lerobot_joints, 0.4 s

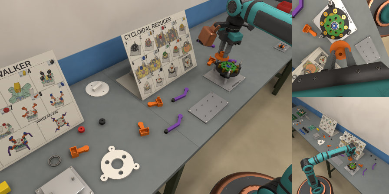R joints -1 -4 97 0 87 -85, 619 7 168, 0 1 -100, -100 8 0, 28. Base. Camera -38 772 741, 63 -36 -69, -43 -90 7
{"j1.pos": -0.6, "j2.pos": -3.7, "j3.pos": 96.6, "j4.pos": 0.3, "j5.pos": 87.2, "j6.pos": -85.0, "grip.pos": 26, "forward.pos": 0.0, "left.pos": 0.0, "turn_left.pos": 0.0}

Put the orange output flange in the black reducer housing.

{"j1.pos": 6.8, "j2.pos": -3.4, "j3.pos": 99.1, "j4.pos": 0.2, "j5.pos": 84.0, "j6.pos": -93.6, "grip.pos": 1, "forward.pos": -0.1, "left.pos": 0.0, "turn_left.pos": 0.0}
